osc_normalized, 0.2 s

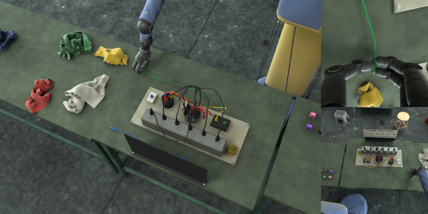R 607 -844 892, 23 -16 -96, 94 -20 26, 5, tips 0 -15 158, 15 12 159, -15 12 160. Base. Camera 1499 12 2623, -36 -31 -88, -50 86 -9

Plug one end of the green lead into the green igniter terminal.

[-0.038, 0.084, 0.148, 0.083, -0.292, -0.248, 1.00, 0.000, 0.000, 0.000, 0.000, 0.000, 0.000, 0.000, 0.000, 0.000, 0.000, 0.000, 0.000]
